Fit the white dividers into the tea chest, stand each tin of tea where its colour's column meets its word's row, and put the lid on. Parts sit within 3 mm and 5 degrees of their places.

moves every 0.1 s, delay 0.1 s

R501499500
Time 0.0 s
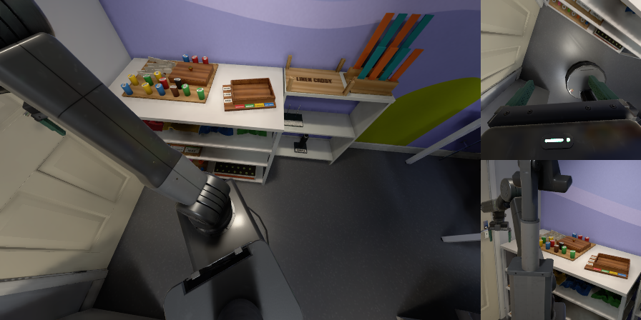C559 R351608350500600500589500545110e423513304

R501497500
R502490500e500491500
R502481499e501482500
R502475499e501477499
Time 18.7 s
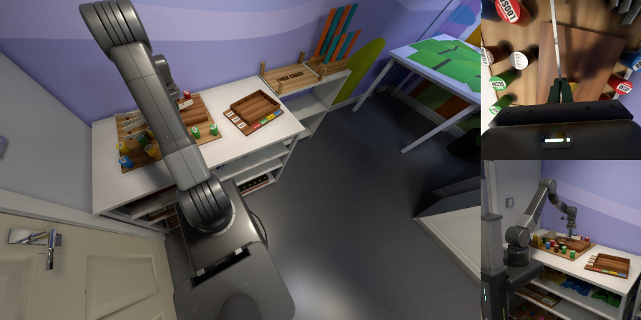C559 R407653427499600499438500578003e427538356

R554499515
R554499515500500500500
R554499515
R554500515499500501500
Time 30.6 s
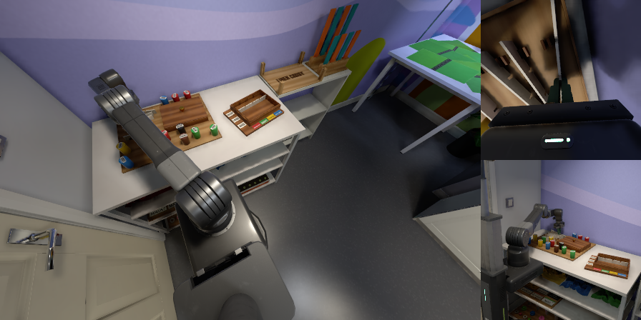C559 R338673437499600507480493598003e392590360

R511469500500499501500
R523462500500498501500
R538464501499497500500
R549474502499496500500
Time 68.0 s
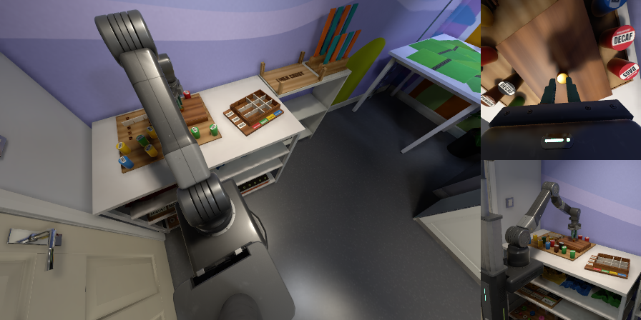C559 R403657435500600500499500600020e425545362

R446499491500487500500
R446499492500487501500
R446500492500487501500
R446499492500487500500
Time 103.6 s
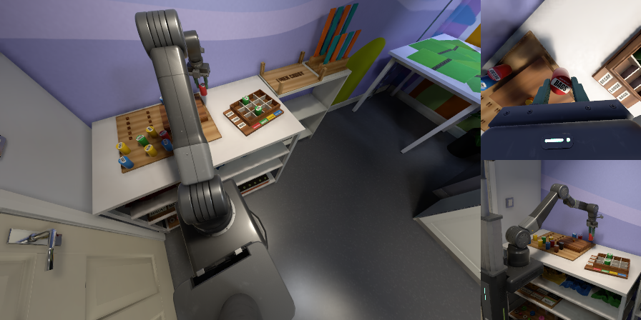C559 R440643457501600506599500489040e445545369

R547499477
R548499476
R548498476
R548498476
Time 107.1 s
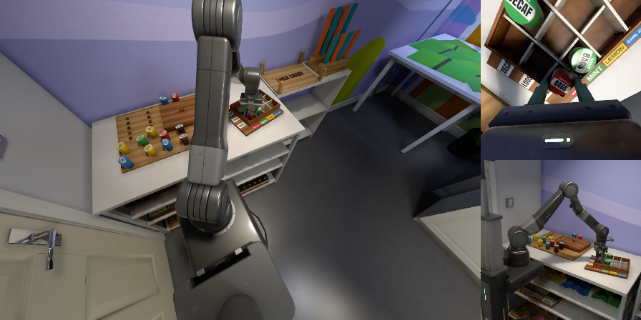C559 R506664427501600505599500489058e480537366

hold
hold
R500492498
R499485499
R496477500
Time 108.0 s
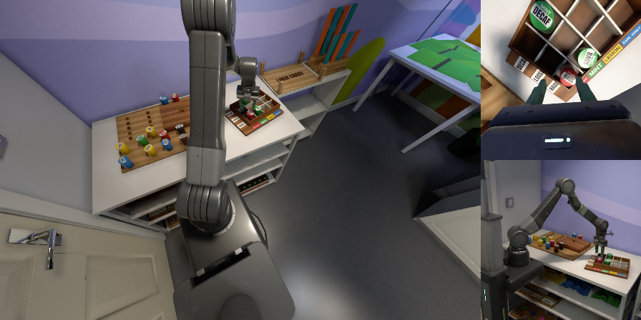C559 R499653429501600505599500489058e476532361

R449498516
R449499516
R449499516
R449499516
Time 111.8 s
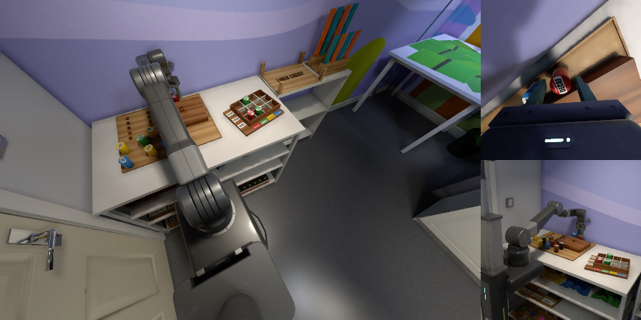C559 R389665465501600505599500489058e417582377

hold
R501499499500500500460
R500499499500500500460
R500499499500500501460
R500499498500500501460
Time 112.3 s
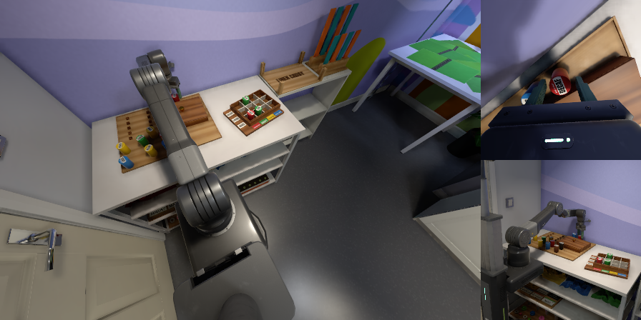C559 R389666465501600505599500489057e417582377

R501499498500500500460
hold
hold
hold
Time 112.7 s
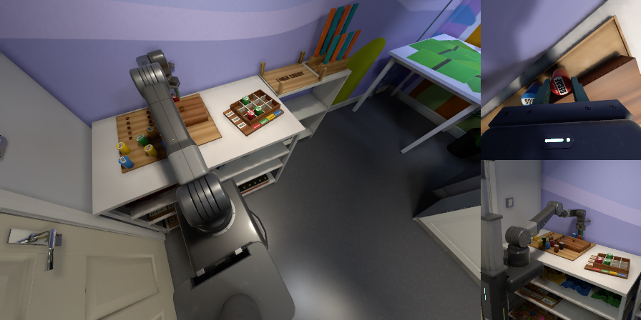C559 R389666465501600505599500489040e417582377

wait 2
R501492499
R502484499
R507471498
R514462497
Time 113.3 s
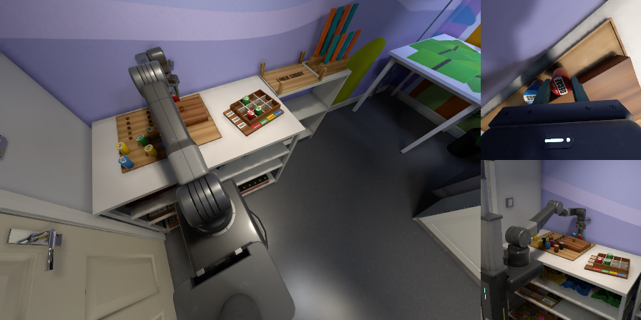C559 R390662465501600505599500489040e418580377

R528461494
R539468492
R547477491
R550484490
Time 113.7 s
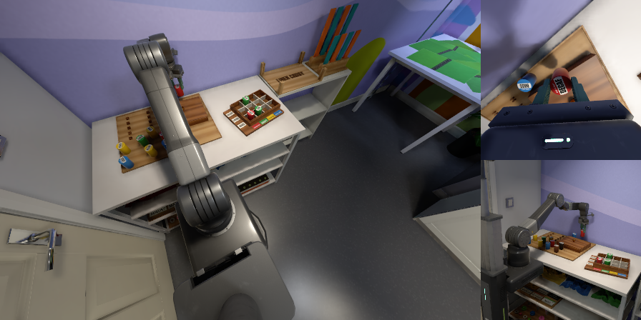C559 R403647463500600505599500489040e425564374

R552489490
R552492490
R552495490
R552497490
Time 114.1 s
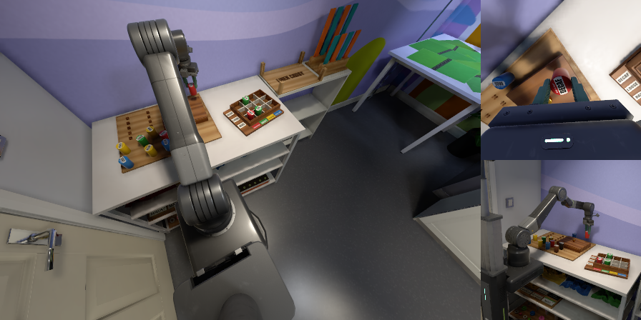C559 R425643459500600505599500489040e436551371

R553498489
R553499489
R552499490
R552499490
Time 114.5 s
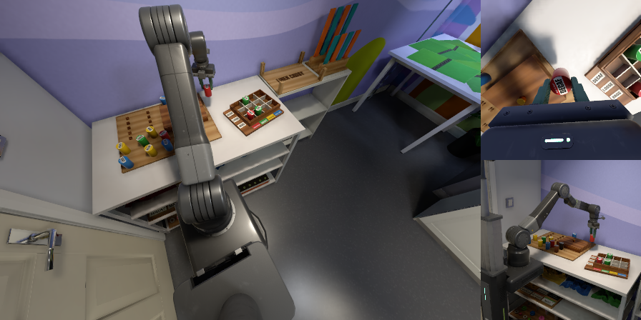C559 R447643455500600505599500489040e448544369

R552499489
R552498490
R552499490
R550500490
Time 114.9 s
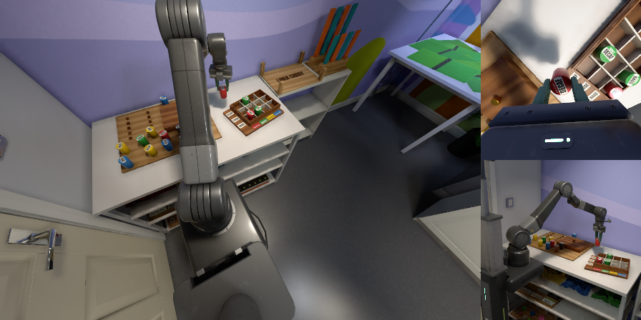C559 R470643452500600505599500489040e459540368

R544502491
R535505492
R520508495
R508508497
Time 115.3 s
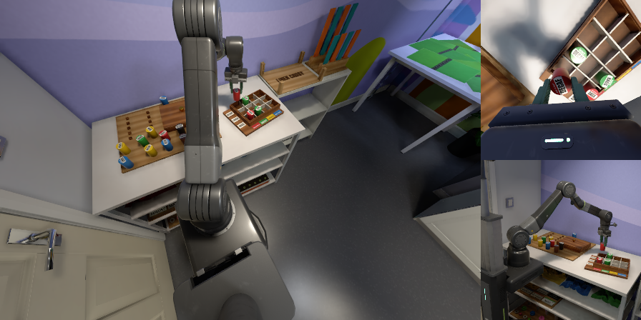C559 R487645449500600505599500489040e469539368

R502505498
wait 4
R499499499
R498499499
hold
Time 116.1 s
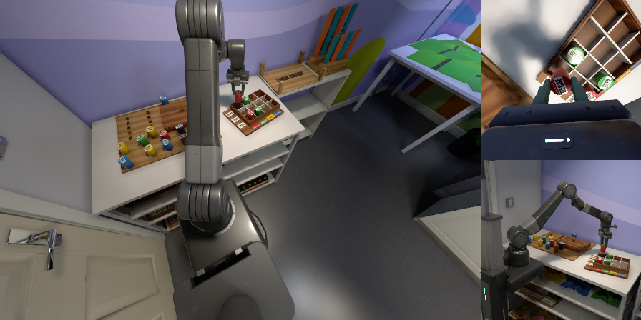C559 R488647449501600505599500489040e470540368

hold
hold
R499507499
R499517500
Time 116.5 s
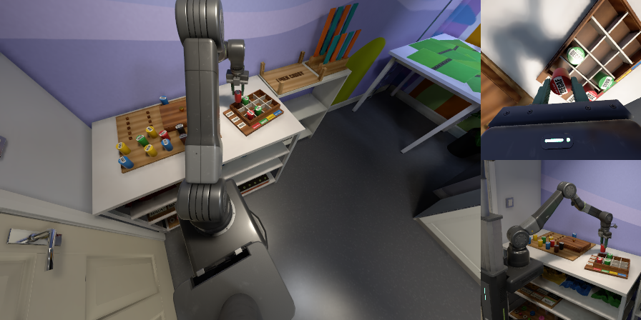C559 R488647449501600505599500489040e470540368

R500526500
R500529499
R500527498
R499521499
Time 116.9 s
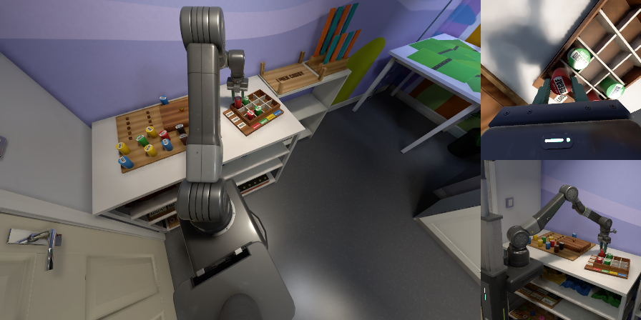C559 R488659449500600505599500489040e470545372

R500513499
R500506499500500500518
hold
R499500499
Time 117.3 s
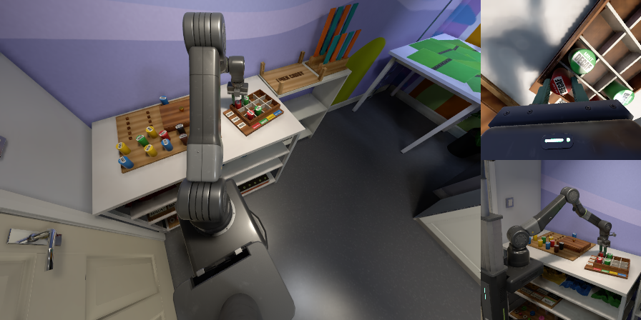C559 R488664449500600505599500489040e470548375

hold
hold
R500499499
hold
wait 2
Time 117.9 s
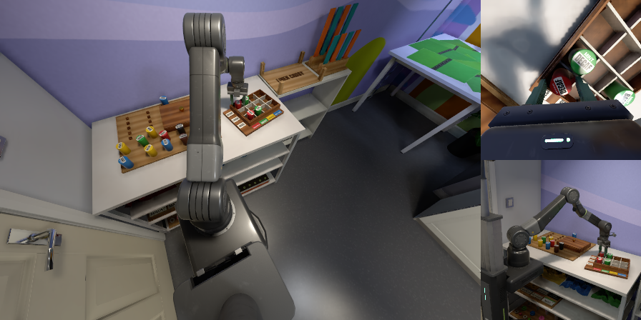C559 R488664449500600505599500489058e470548375

R499492499
R499484498
R496477496
R491474493
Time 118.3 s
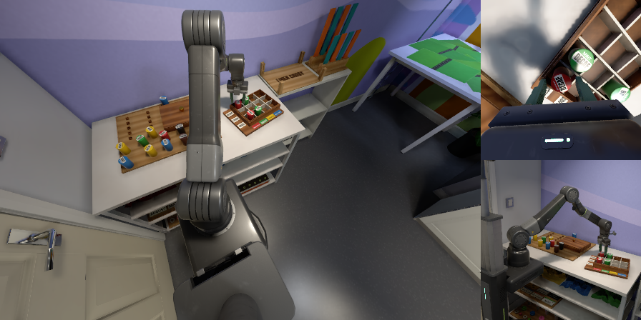C559 R488660449500600505599500489058e470547374

R477480486
R464489478
R455495473
R453498471499500500500
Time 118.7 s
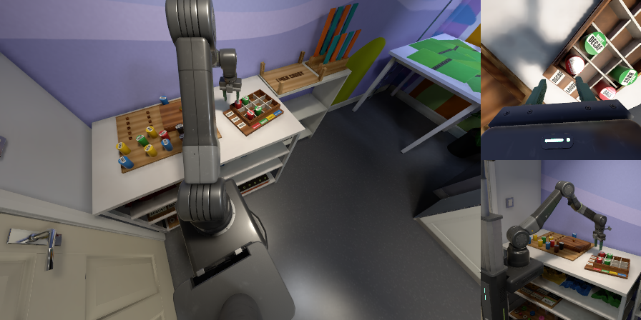C559 R474653441501600505599500489058e462537366

R453499471
R453499471
R453499471
R453499471499500501500
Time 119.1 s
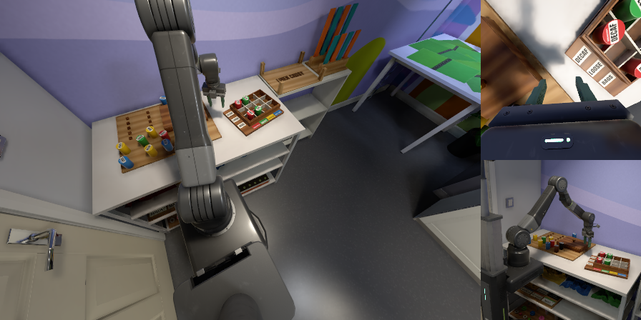C559 R457653430501600504599500489058e454532360

R453499471
R453499471499500500500
R453499470499500500500
R453500471
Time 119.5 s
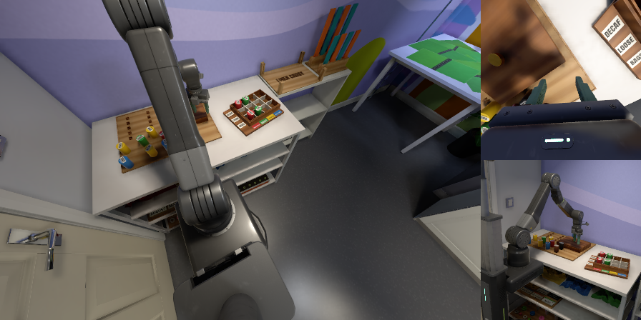C559 R434653416501600503599500489058e442527351

R454499471499500501500
R454499471
R454500471
R453500471499500500500
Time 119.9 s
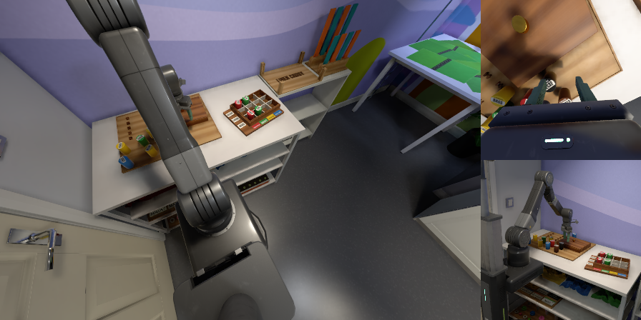C559 R417653406500600502599500488058e434525345

R453499472
R455500472499500501500
R461504475
R469509481
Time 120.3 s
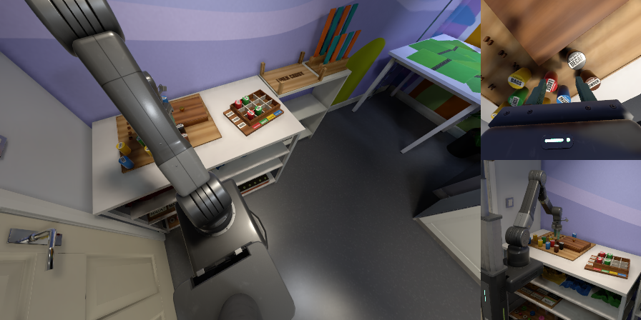C559 R397653394500600501599500488058e425525338

R482511489
R493510495
R500506498
R501502499
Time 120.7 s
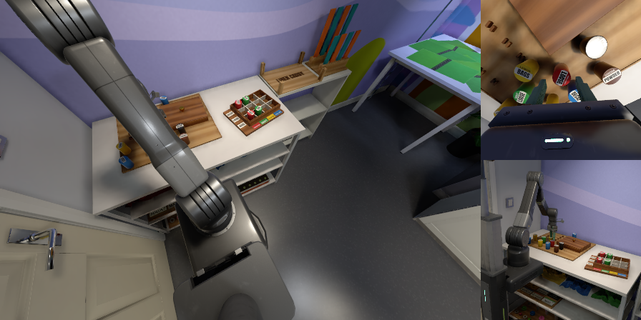C559 R390658389500600501599500488058e419528337

hold
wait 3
R502499500
hold
hold
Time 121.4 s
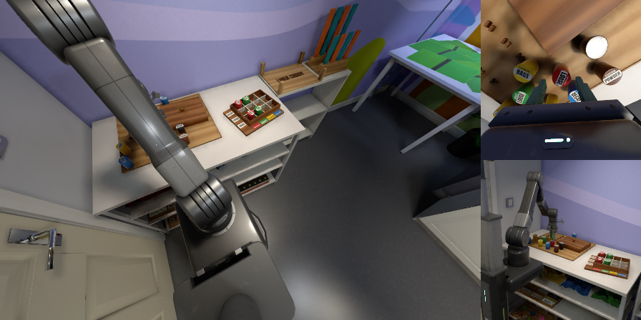C559 R391658390500600501599500488058e419528337

R501500500
hold
R501501500
R501508499
R501515499
R501517499
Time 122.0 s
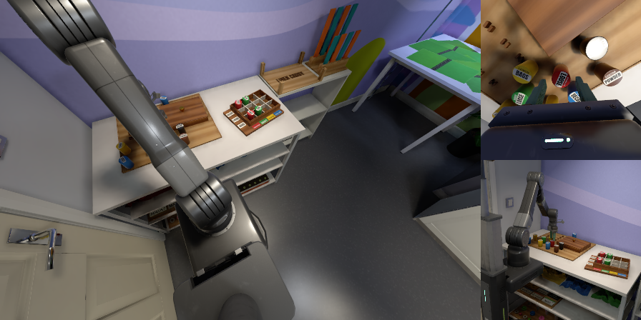C559 R391661390500600501599500488058e417530339

R501514499
R501508499
hold
hold
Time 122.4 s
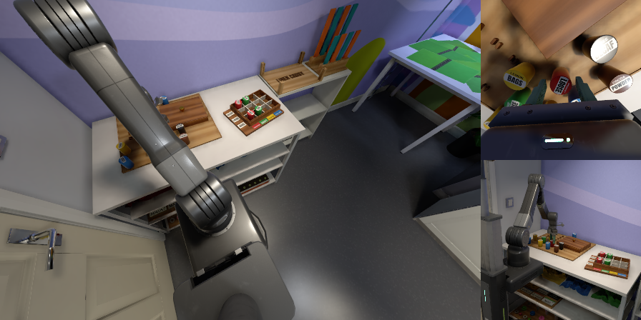C559 R391666390500600501599500488058e416532340

R501500500499500500460
R501500500499500500460
R501499500500500500460
R501499499500500500460
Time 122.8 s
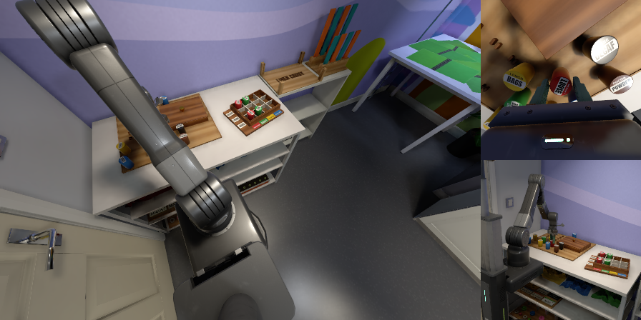C559 R391666390500600500599500488040e416532341

R501499499500500500490
R501499499500500500490
R500499499500500500490
hold
hold
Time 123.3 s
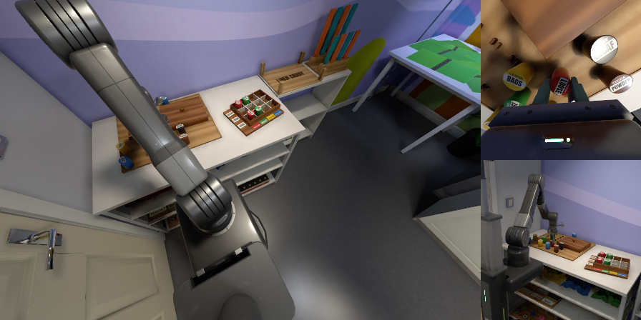C559 R391666390500600500599500488040e415532341

R501499500
hold
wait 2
R501492499
R502483500
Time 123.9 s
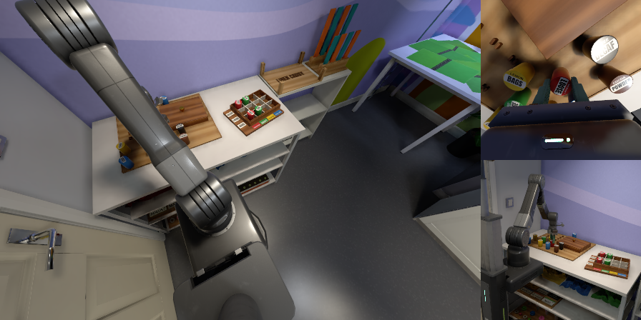C559 R391666390500600500599500488040e415532341

R508470502
R516461506
R529462512
R539470516
